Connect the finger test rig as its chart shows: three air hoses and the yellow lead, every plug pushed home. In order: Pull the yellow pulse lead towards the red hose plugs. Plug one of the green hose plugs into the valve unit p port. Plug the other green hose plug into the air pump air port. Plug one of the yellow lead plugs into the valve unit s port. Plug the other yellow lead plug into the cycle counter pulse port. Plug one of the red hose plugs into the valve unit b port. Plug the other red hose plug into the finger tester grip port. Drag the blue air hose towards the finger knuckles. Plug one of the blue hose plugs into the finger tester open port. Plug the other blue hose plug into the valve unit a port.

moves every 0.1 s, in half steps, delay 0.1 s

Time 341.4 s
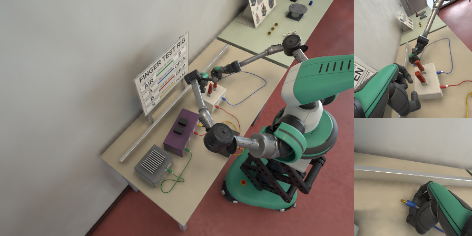C558 R551799524470594484454500589001t518534606i518558607m507544564r490541557l479541552e654716512 L527739454516599495467500406012t517472606i517434608m507456574r490460566l479461560e529693353

R500450498502502500500t501512494i502487493r500501499
R505430495502504500500r500501499l500501499
R522412479502510502500r500502499
R542410460502518502500t503513494i496489494
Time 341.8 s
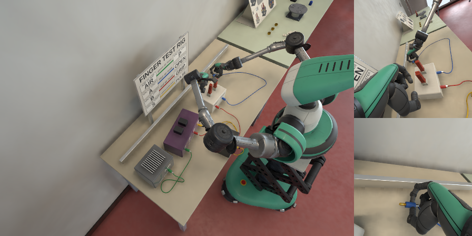C558 R552786523469594486457499590000t516535606i526555607m507545563r490542556l478542551e658710512 L526739454516599495467500406012t517472606i517434608m507456574r490460566l479461560e529693353

R561422442502528502500t504513493e545462498
R575442430504536501500e538470498
R583454422506538501500e528476498
R582456418506540501500t506513493i495489493e515476495
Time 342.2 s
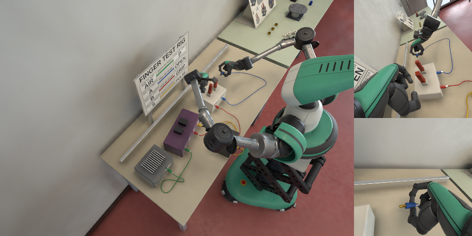C558 R567772510465594497479495598000t515535606i526555607m507545563r490543556l478542551e667704512 L527739454516599495467500406012t517472606i517434608m507456574r490460566l479461560e529693353

R571454411504540501500e486466491
R554458402504540501500
R522456395506538501500
R494462389504534499500t503513493i501489493
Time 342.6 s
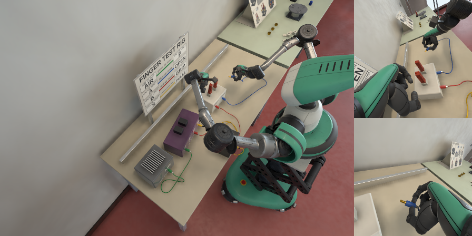C558 R578762492464593512507490599001t519534606i520556608m507545563r490543556l478542551e659697509 L527739454516599495467500406012t517472606i517434608m507456574r490460566l479461560e529693353

R468468392502526500500e368446439
R456474403502522500500e380430418
R459480427502516500500e411436419
R472488449500510500500e446458440
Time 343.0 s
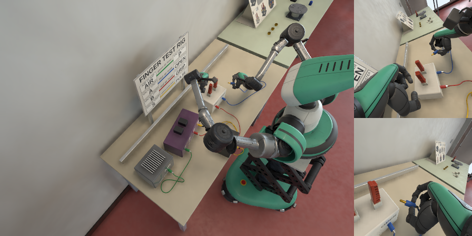C558 R571757474466592519522488597001t519534606i521557608m507545563r490543556l478542551e639688499 L526739454516599495467500406012t517472606i517434608m507456574r490460566l479461560e529693353

R486492474500504500500e476474466
hold
hold
hold
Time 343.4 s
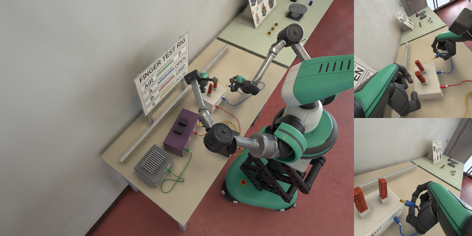C558 R569756470467592521525487596001t519534606i521557608m507545563r490543556l478542551e632682490 L527739454516599495467500406012t517472606i517434608m507456574r490460566l479461560e529693353

hold
B500501500
B499505499
B498511497
Rt503513493i500488492 B496518494
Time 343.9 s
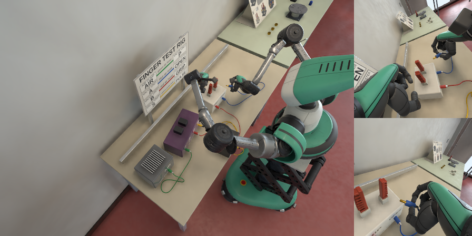C558 R568756469467592520525488596001t519534606i521557608m507545563r490543556l478542551e631682488 L526739454516599494467500406012t517472606i517434608m507456574r490460566l479461560e528693352

B495524493
B494530491
Ri502489494 B493535490
B491540488
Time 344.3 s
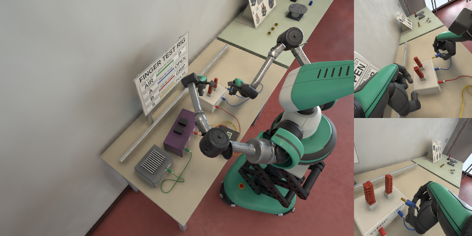C558 R565756461467592521527487596001t521534606i519556608m507545563r490543556l478542551e628682478 L522739447516599494464500407012t517472606i517434608m507456574r490460566l479461560e521693344

B491544487
B490548485
B489552485
B489555484
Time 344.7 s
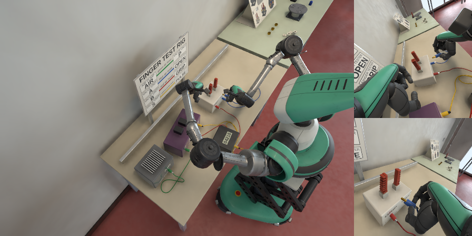C558 R559756447468592523531487594001t521534606i519557608m507545563r490543556l478542551e622682461 L516739435516599493461500408012t517472606i517434608m507456574r490460566l479461560e510693332

B489557483
B488558483
B488559483
B489558483
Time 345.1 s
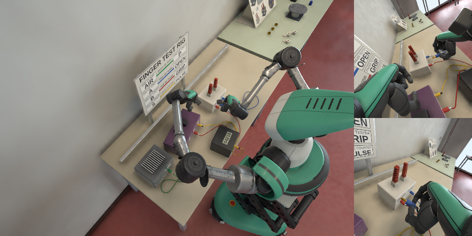C558 R549756430469592524535487593001t521534606i519557608m507545563r490543556l478542551e613682441 L506739420515599493457500410012t517472606i517434608m507456574r490460566l479461560e495693318

B489557483
Rt500513494i502489493 B489555484
B489553484
B490550485
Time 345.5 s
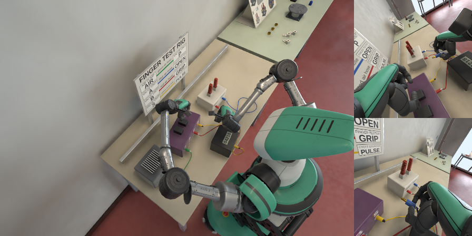C558 R539756414471592526539487591001t520534606i518557608m507545563r490543556l478542551e604682423 L495739406515599492452500412012t517472606i517434608m507456574r490460566l479461560e480693304

B490547486
B491542488
R500500502 B492537489
B494532491
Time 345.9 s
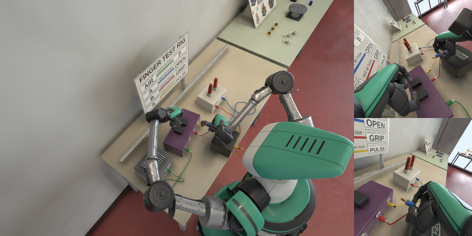C558 R531756401472592527543487589001t520534606i519557608m507545563r490543556l478542551e597682408 L487739394515599492449500414012t517472606i517434608m507456574r490460566l479461560e468693295

B495526492
B496520494
B497513496
B498507498
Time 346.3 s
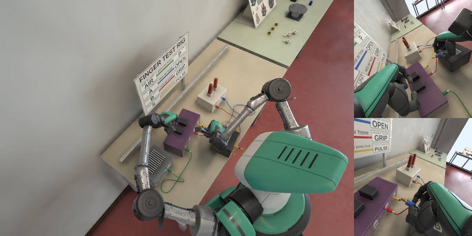C558 R526756395472592527545487588001t520534606i519557608m507545563r490543556l478542551e593682401 L482739389515599491447500415012t517472606i517434608m507456574r490460566l479461560e462693290

hold
hold
hold
hold
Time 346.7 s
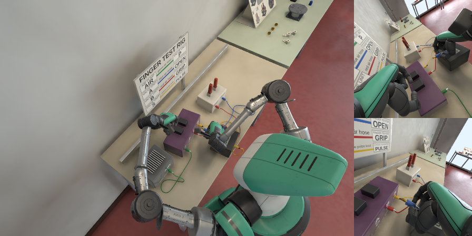C558 R526756394472592527545487588001t520534606i519557608m507545563r490543556l478542551e592682401 L482739389514599491447500415012t517472606i517434608m507456574r490460566l479461560e462693290

R500500498 L498502500
R497504497502500502500 L496512511500498500500
R497512495503498503500 L491526526500496500500
R492520492505498505500 L483544543500494500500
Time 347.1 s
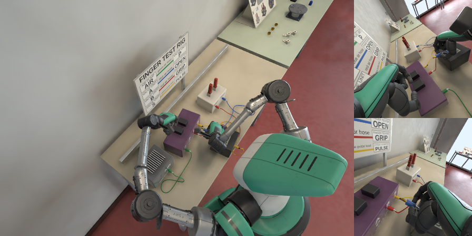C558 R526756394472592528545487588001t520534606i519557608m507545563r490543556l478542551e591682400 L481741390515599491448500415012t517472606i517434608m507456574r490460566l479461560e462694292

R489526488505498505500 L477558556500492500500
R486532485508496507500t500512494i503488493 L475566565500492500500
R486538483508496508500 L473570565500492500500
R486536483508496508500 L472574557500492500500
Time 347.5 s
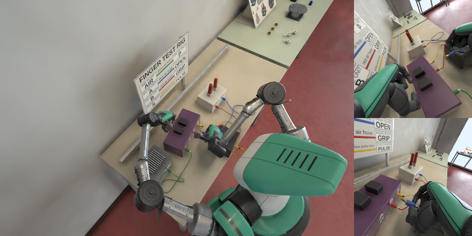C558 R523762392467589532543485589001t519534606i518557608m507545563r490543556l478542551e585685399 L477753402515598491452500412012t517472606i517434608m507456574r490460566l479461560e464700304

R486530485508498507500 L471574545
R491522488507498505500 L476562530502496502500
R494516491505498505500 L483546516
R497508495 L491524504
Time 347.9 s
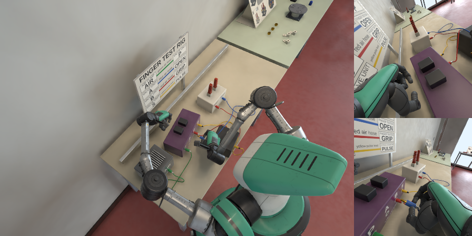C558 R521768389463586536543482589001t519534606i519557608m507545563r490543556l478542551e579688397 L472767410516598492455500411012t517472606i517434608m507456574r490460566l479461560e466708312

L496508501
hold
hold
R498480500500500498500 L502514500
